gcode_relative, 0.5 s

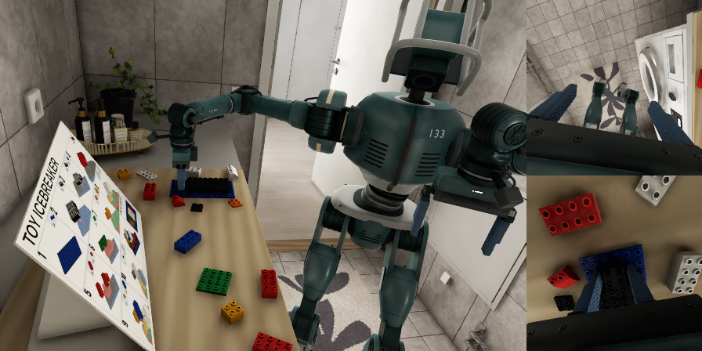R 208 -588 39, 0 1 -100, -88 -47 0, 39. L 438 79 223, 0 0 -100, 0 -100 0, 110. Base. Camera 1031 -122 562, -86 -23 -45, -31 94 12

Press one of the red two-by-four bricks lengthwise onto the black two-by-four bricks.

T1 G91 G1 X1.0 Y-4.0 Z24.2 A-0.5 B-0.5 C-0.6 S50.4
